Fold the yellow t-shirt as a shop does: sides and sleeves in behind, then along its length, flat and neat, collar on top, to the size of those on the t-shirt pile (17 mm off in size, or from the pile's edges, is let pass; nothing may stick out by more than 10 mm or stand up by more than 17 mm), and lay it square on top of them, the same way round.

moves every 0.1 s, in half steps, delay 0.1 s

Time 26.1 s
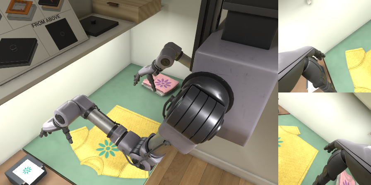C537 R508672490500600500415500552096t515488623i526605624m505606625r484606622l460602603e605655477 L415684414500600500585500448096t515512623i526395624m505394625r484394622l460398603e506658371

hold
B497498500
B489494500
B478489500
B467483500
B458478500
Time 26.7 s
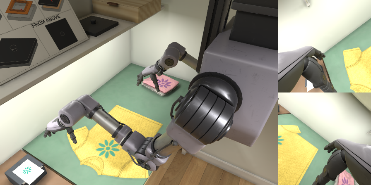C537 R517672490500600500415500552096t515488623i526605624m505606625r484606622l460602603e614655477 L424684413500600500585500448096t515512623i526395624m505394625r484394622l460398603e516658370

B451474500
B446471499
B444470499
B444470500
B446471500
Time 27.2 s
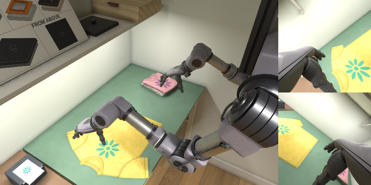C537 R547672488500600500415500552096t515488623i526605624m505606625r484606622l460602603e640655475 L454684412500600500585500448096t515512623i526395624m505394625r484394622l460398603e541658369

B449473500
B455476500
B463480500
B473486499
B484492499
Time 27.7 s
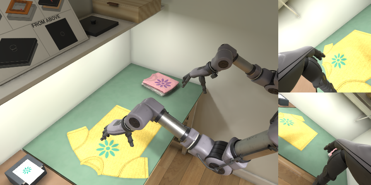C537 R575672486500600500415500552096t515488623i526605624m505606625r484606622l460602603e669655473 L482684410500600500585500448096t515512623i526395624m505394625r484394622l460398603e571658367

B494497500
hold
hold
hold
hold
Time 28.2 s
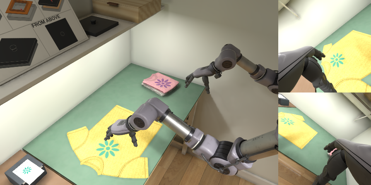C537 R578672486500600500415500552096t515488623i526605624m505606625r484606622l460602603e674655473 L484684410500600500585500448096t515512623i526395624m505394625r484394622l460398603e575658367

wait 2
R499500498498500499500
R498502493496500501500
R496504486489502503500
R492506477482502505500
R490508470477502506500
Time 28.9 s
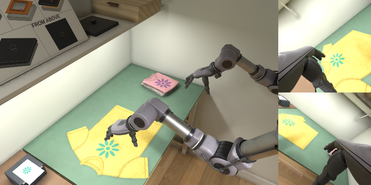C537 R577673484499600496415502553096t515488623i526605624m505606625r484606622l460602603e674655472 L484684410500600500585500448096t515512623i526395624m505394625r484394622l460398603e576658367

R489506461471504506500
R486504454464506508500
R484502449460508509500
R481498444455508510500
R480494440447510509500
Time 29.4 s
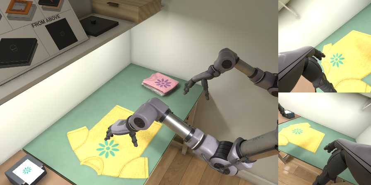C537 R574674472492594468417512555096t515488623i526605624m505606625r484606622l460602603e673657469 L484684410500600500585500448096t515512623i526395624m505394625r484394622l460398603e576658367

R479486437441512508500
R478478439437512508500
R477470443431514509500
R477460445423516506500
R476452453420516503500
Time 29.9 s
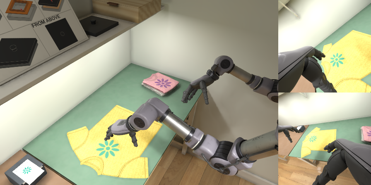C537 R567668454479562424421535551096t515488623i526605624m505606625r484606622l460602603e670660463 L484684410500600500585500448096t515512623i526395624m505394625r484394622l460398603e576658367

R477444464412518501500
R479440479408518500500
R480438496404518499500
R480438513401516496500
R482438532395514496500
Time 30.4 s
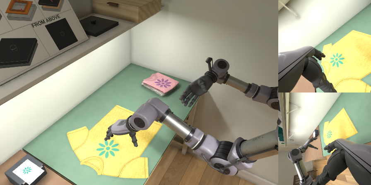C537 R560648446463480409428568514096t515488623i526605624m505606625r484606622l460602603e666665452 L484684410500600500585500448096t515512623i526395624m505394625r484394622l460398603e576658367

R487442550392512497500
R493448567390510499500
R499458579393506502500
R506464593392504505500
R514472600395500510500
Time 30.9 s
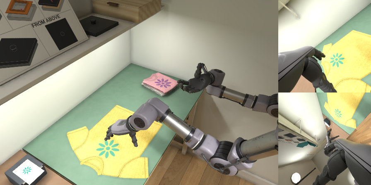C537 R558632463456419462429558460096t515488623i526605624m505606625r484606622l460602603e663667444 L484684410500600500585500448096t515512623i526395624m505394625r484394622l460398603e576658367

R523478605399498516500
R529488605404494522500
R533496606405492526500
R532504601407488531500
R532514595411486534500
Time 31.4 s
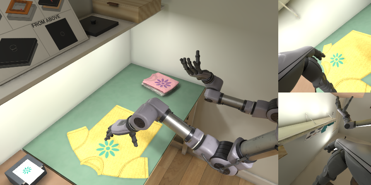C537 R564628494468415543429492431096t515488623i526605624m505606625r484606622l460602603e659668437 L484684410500600500585500448096t515512623i526395624m505394625r484394622l460398603e576658367

R529528584414484537500
R525540572415480539500
R515550561419478543500
R506558550420476545500
R497562537424474546500
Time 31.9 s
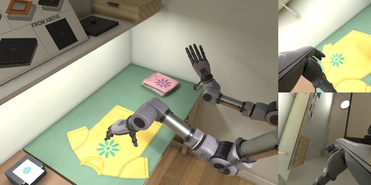C537 R571641519476468592461417461096t515488623i526605624m505606625r484606622l460602603e655668431 L484684410500600500585500448096t515512623i526395624m505394625r484394622l460398603e576658367

R487564521428472547500
R480564511429472550500
R473558500433472549500
R465554492437472550500
R461546482442472549500
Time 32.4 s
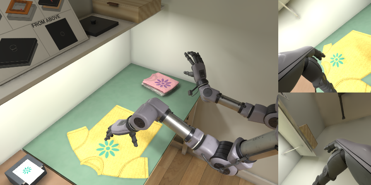C537 R566658523456511589503401514096t515488623i526605624m505606625r484606622l460602603e652668427 L484684410500600500585500448096t515512623i526395624m505394625r484394622l460398603e576658367

R458538473443474550500
R455532468446474549500
R456524466450476548500
R456516464453478546500
R459510463455478545500
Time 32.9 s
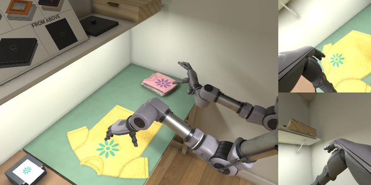C537 R554669515428524565534431564096t515488623i526605624m505606625r484606622l460602603e648667424 L484684410500600500585500448096t515512623i526395624m505394625r484394622l460398603e576658367

R461504463458480542500
R464498466463482539500
R466494467466482538500
R472492469469484533500
R475490472472488529500
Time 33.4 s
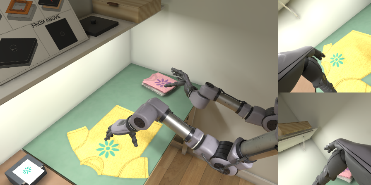C537 R543669505410512543539476589096t515488623i526605624m505606625r484606622l460602603e646667421 L484684410500600500585500448096t515512623i526395624m505394625r484394622l460398603e576658367

R478488475477488527500
R481488480481490523500
R486490483484492520500
R489492486487494515500
R491494489490494512500
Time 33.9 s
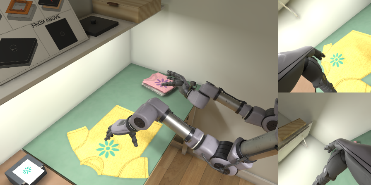C537 R536665497405496532532506595096t515488623i526605624m505606625r484606622l460602603e645666419 L484684410500600500585500448096t515512623i526395624m505394625r484394622l460398603e576658367

R495496494494496507500
R499498498497498503500
hold
hold
R493496502512496495500
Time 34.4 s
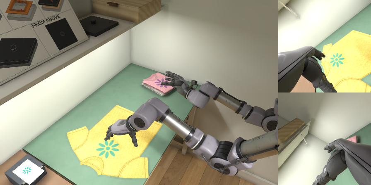C537 R536664496405493530530511595096t515488623i526605624m505606625r484606622l460602603e645666420 L484684410500600500585500448096t515512623i526395624m505394625r484394622l460398603e576658367

R484492504524492490500 L502502499
R482490505526488489500 L505504497500502500500
R482492503527488487500 L507506498500504500500
R483494501527488487500 L509508497500504500500
R481496501527488487500 L510508495500504500500
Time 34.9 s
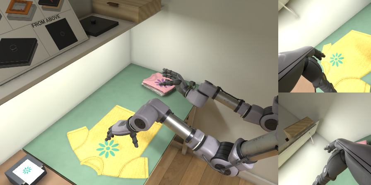C537 R532662497403496522522492597096t515488623i526605624m505606625r484606622l460602603e645667423 L485685410500600500584500446096t515512623i526395624m505394625r484394622l460398603e576659366

R484496499527488487500 L512510493500506500500
R484498499526488489500 L512512493500506500500
R484502497524488488500 L512512493500506500500
R482502497525486487500 L512510493502506501500
R484506497524488484500 L512512495502506501500
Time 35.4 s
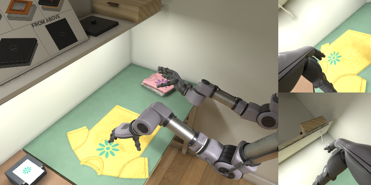C537 R527662496401503511509466594096t515488623i526605624m505606625r484606622l460602603e643667428 L488688408500600500582500442096t515512623i526395624m505394625r484394622l460398603e579660364

R485508495524488484500 L512514493500506500500
R485508495523488486500 L512512495500504500500
R487510496523486486500 L512512495500504500500
R487512496523486486500e491498508 L512512495500506500500
R487514494521488485500e487498500 L510510495500506500500
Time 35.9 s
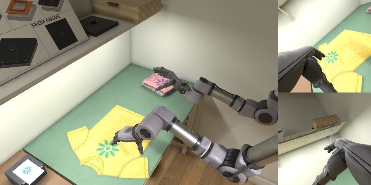C537 R523664494401516501492446584096t515488623i526605624m505606625r484606622l460602603e643667434 L492691407499600501579501438096t515512623i526395624m505394625r484394622l460398603e582662361

R486516492519488485500 L509510492500504500500
R487518494522488483500t500501500i500499500m500499500r500499500l500499501 L512512495500504500500t500499500i500501500m500501500r500501500l500501501
R489520495522488483500t500504501i500498501r500498500 L512514495500506500500t500497501i500502501r500502500
R490522493520486483500t500501500i500499500r500499500 L509514497500506500500t500499500i500501500r500501500
R492522493520486483500t500502501i500498501r500497500l500499501 L510514495500504500500t500497501i500502501r500503500l500501501
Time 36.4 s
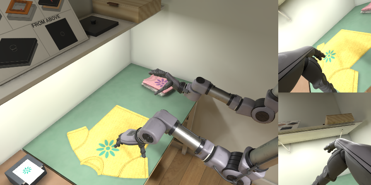C537 R520669492405530494474433569096t515489623i526604625m505606625r484605622l460601604e640666436 L495694405499600501576501435096t515511623i526396625m505394625r484395622l461399604e585663359

R492522493520488483500t500502501i500497501m500499500r500499500l500501500 L510512495500504500500t500497501i500503501m500501500r500501500l500499500
R493524494520488483500t500503501m500495500r500496500l500498501 L510512495500504500500m500505500r500504500l500502501
R492524491517486484500t500507502i500497501m500499501r500496500l501496502 L507512496502504501500t500493501i500503501m500501500r500504500l501504502
R493526494518486482500t500501500i500501500m500499500r500499500l500501500 L507514496502504501500t500499500i500499500m500501500r500501500l500499500
R496528493516488482500t500503500i500497500m500497500r500498500l500499500 L507514496500504500500t500498500i500502500m500502500r500502500l500501500
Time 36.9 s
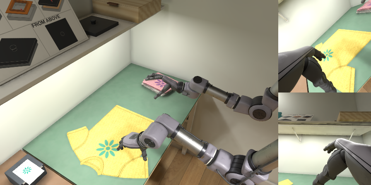C537 R518676490412546489455427552093t515493625i525601626m505603625r484601622l461599605e638665439 L497697404499600501573502432093t515506625i525399626m505398625r484399622l461401605e587664357

R496528493516488482500i500498499r500497500l500498501 L507512496500504500500t500499499m500505500r500503500l500502501
R496528493516486482500t500503500m500496500r500495500l501495502 L507512496500504500500t500497500m500505500r500505500l501504502
R498528493516486482500t500503500m500495500 L506512495500504500500t500497500i500498499m500505500r500504500l501502501
R498530491516486482500t500503500i500502498m500495500r500496500l501497501 L505514497500504500500t500497500i500498498m500505500r500504500l501503501
R499530489513488483500t500503500i500501499m500495500 L505514497500504500500i500499498m500504500
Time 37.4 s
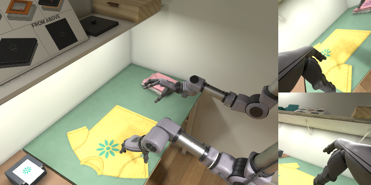C537 R517684488423562487438430534084t515498625i525595627m505598625r485596622l462594607e636664441 L499701403499600501570502429084t515502625i525405627m505402625r485404622l462405607e589665354

R501528490513488483500t500504500i501504499m500499500r500499500l500500501 L507514498500504500500t500493501i500497499m500501500r500501500l500501500
R503528490514486481500t500515501i500498501m500496500r500499500l500499501 L505514497500504500500t499500500i500496499m500501500r500501500l500502501
R503530490512486481500t499500500i500500499m500498500r500497500l501497501 L505514497500504500500t500498500i500500499m500504500r500504500l501503501
R503528490512486481500t499500499i500495499m500495500r500495500 L505514497500504500500t500499499i499506499m500505500
R505528491512486481500t500497499i500495499m500496500r500495500l501497501 L506514495i499509500m500505500r500505500l501503501
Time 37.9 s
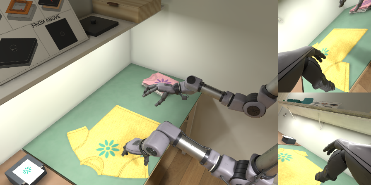C537 R518693485436576487423438517071t515508626i525596627m505592625r485593622l463592608e632663442 L500705402499600501567502426079t515498625i525402626m505407625r485407622l463408608e590666352

R507528492512486481500i499492499m500496500r500496500l501497501 L506514495500502500500t500497500i500505500m500504500l500502501
R507526490510488482500t500503500i500497500m500496500r500497500l501496501 L505514497500504500500t500496500i499506500m500504500r500504500l501503501
R507526490510488482500t500503500i500497500r500497500 L505514497500504500500i500505500
R509526490510486480500t500504500i500496500m500496500r500497500l501497500 L505514497500504500500t500496500i500502500m500501500r500504500l501504500
R511524493510486480500t500503500i500496500r500497500 L505514497t500487499i500506500m500504499
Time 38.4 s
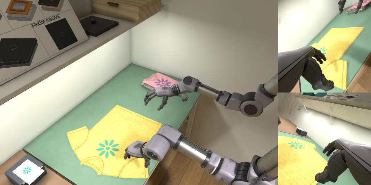C537 R520701483452587489412452501067t515506625i524589626m505587625r486587622l464586610e629662442 L502709401499600501565502424066t515494624i524412625m505413625r486413622l464413610e591666351

R511524491510486480500t500504500i500496500m500496500r500497500l501497500 L502514499500502500500t500498500i500503500m500503500l500501500
R512522489510488480500t500500499i500501500m500499500r500497500 L503516497500504500500t499500500i500501500m500501500r500503500l500502500
R511520491508488481500t500507500i500496500m500498500r500496500l501497500 L503514497t500496500i500504500m500503500r500504500l501504500
R515522492508486481500t499500500i500499500r500499500l500499500 L505514497500502500500t500499500i500501500m500501500r500501500l500500499
R517520492508486479500t500503500i500496500m500496500r500497500l501497500 L504516499500502500500t500497500i500505500m500504500r500503500l500501500
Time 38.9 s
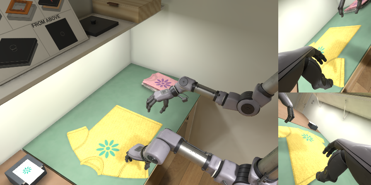C537 R524708480470595492406469486059t515510624i524585626m505583625r486582622l465582610e625661442 L503712400499600501563502422057t515488624i524416625m505416625r486418622l465418610e591666349

R517518492508486479500t500503500i500495500m500496500r500497500 L504516499500504500500t500498500i500501500m500501500r500503500l501502500
R515518492508488479500t500504500m500495500r500496500l501496500 L502516499t500492499i500505500m500502500r500505500l501506500
R507522492505494483500t500504500i500495500r500496500 L502516499500502500500t500499500i500502500m500502500r500502500l501503500
R495528490505500485500t500505500 L502516499500502500500i500501500m500501500r500502500l500502500
R488528490503504488500t500499500r500499500 L502514499500502500500t500493500i500505500m500503500
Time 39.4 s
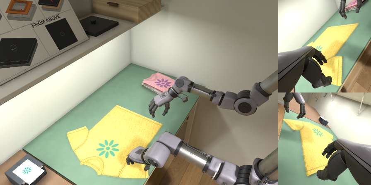C537 R528714478489599497404489474046t515516624i523578626m505577626r487577622l466578609e619658441 L504717400499600501561502421046t515482624i523422625m505420625r486422622l465422609e591667348

R488522490503504490500t500501500i500498500m500499500 L501512498500502500500t500500501i500501500m500501500
R492520491503502490500i500499500 L502510499t500501500m500500501r500501500
R494514492502502492500t500501500 L501508498t500504500i500499500m500502500
R495510494 L500506500
R497506497501500498500 L500504500
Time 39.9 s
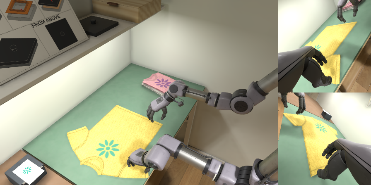C537 R526720476498600499403498477044t515517624i523576626m505576625r487577622l466577609e614656439 L504720400499600501560502420045t515483624i523423625m505422625r487423622l466422609e591667348

R498504499
hold
hold
hold
L500502500
R500504500 L500504500
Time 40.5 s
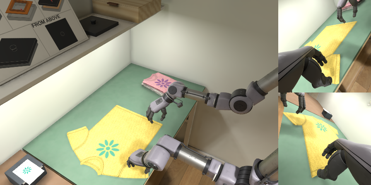C537 R526721476498600499403498477044t515517624i523576626m505576625r487577622l466577609e614655439 L504720400499600501560502420044t515483624i523423625m505424625r487423622l466422609e591667348

R500508500 L500508500
R500510500 L499510502
R500512500 L499514502500502500500
R500516500 L501516502
R498516499 L500516500
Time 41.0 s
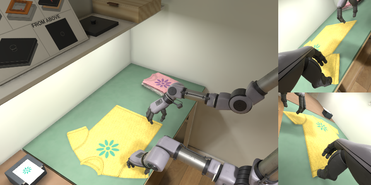C537 R526723476498600499403498477044t515517624i523576626m505576625r487577622l466577609e613655440 L504723400499600501559502419044t515483624i523423625m505424625r487423622l466422609e591667348

R498516499 L499516502502500501500
R498516499502500501500 L499516502
R501516498 L501516502
R501514498 L502516501
R500512500 L500512500
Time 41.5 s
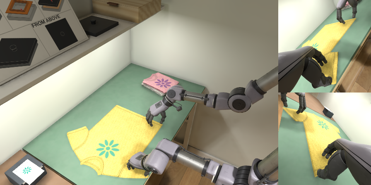C537 R526727476498600500403498477044t515517624i523576626m505576625r487577622l466577609e612655441 L504727401499600502559502419044t515483624i523423625m505424625r487423622l466422609e590667348

R498508499 L498508501
R498504499
L500502500
hold
Lt500499500
R500502500
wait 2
Ri500501500m500501500 L502502501
R500502500 L502504501t500499500
R500504500
L500504500
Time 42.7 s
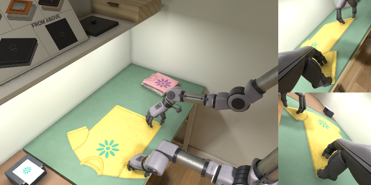C537 R525729475498600500403498477044t515517624i523576626m505576625r487577622l466577609e612654441 L504729401499600502559502420045t515483624i523423625m505424625r487423622l466422609e590666348

hold
Lt500498500
Ri500501499
hold
R502504501499500502500
R502504501500500500500i500501500r500497500l501498500 Li500501500r500502500l501503500
R501504498501500498500t500507499i500498500m500498499r501494500l501494500 L502504501498500499500t500493499i500503499m500501500r501506500l501506500
R501504498501500498500t500513498i500494500m500496499 L500504500497500497500t501488498i500506499m500503500
Rt501518497i499492499m500495499 Lt501484498i499508499m500504500
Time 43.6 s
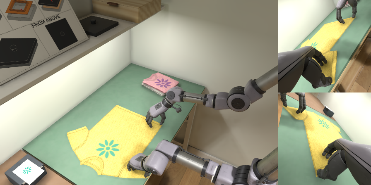C537 R525729476499600500403499477044t515517624i523577625m505576625r487574622l466575610e611654441 L504729401499600501559501420044t515483624i523424625m505424625r487425622l466425609e590666348

Rr500498500l500498500 L501504498500500500500r500502500l500502500
Rt500506499i500495500m500496500r500497500l501497500 Lt500496500m500504500r500503500l501503500
Rt500499501r500496500l501496500 Li500502500m500504500r500504500l501505500
Rt499495502i500499501r500496500l501496500 Lt500503501r500504500
Rm500498500r500496500l501496500
